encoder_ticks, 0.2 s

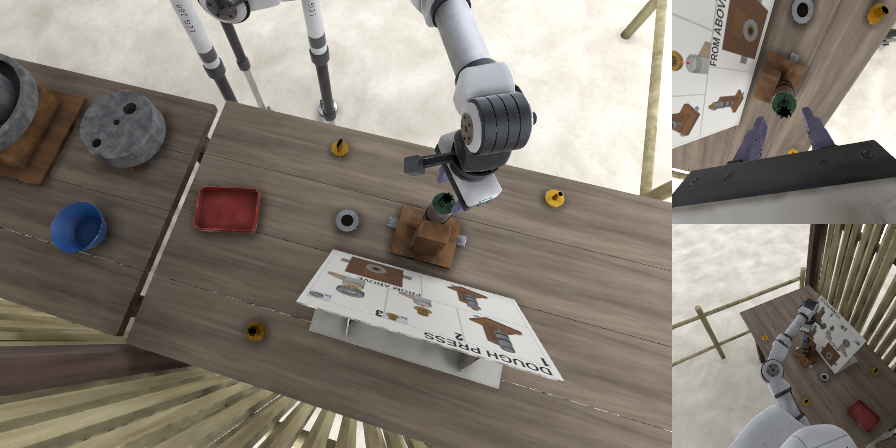R joints -75 109 88 71 72 99 -101, 716 365 262, 0 -1 -100, -97 -23 0, 50. Torso joints 602. Base. Camera 939 178 901, -29 -3 -96, 11 99 -6
1198,3289,3045,2852,2870,3169,897,50,602,0,0,2048

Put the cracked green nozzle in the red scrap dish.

1197,3288,3046,2856,2872,3166,896,50,602,0,0,2048
